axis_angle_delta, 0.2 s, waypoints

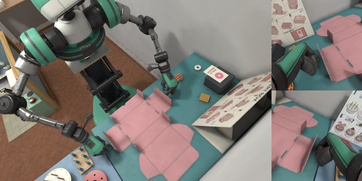R 538 -227 781, -1 32 -95, 100 4 0, 0, tips 21 44 80, 17 49 125, 6 43 74, -10 40 66, -22 39 60. L 520 211 781, 2 -32 -95, -100 -5 -1, 0, tips 21 -44 80, 17 -48 124, 6 -44 74, -10 -40 66, -22 -38 59. Camera 921 -145 1633, -53 23 -82, 60 78 -17

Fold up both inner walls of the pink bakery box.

right position: 0.0 0.2 -2.0; rotation: -0.67 0.69 -0.27 0.2; thumb: 0.0 0.0 0.0; index: 0.0 -0.1 -0.1; middle: 0.0 0.0 0.1; ring: 0.0 0.0 0.0; little: 0.0 0.0 0.0
left position: 0.0 -0.2 -2.0; rotation: 0.98 -0.04 0.17 0.3; thumb: 0.0 0.1 0.0; index: 0.0 0.0 0.1; middle: 0.0 0.0 0.0; ring: 0.0 0.0 0.0; little: 0.0 0.0 0.0
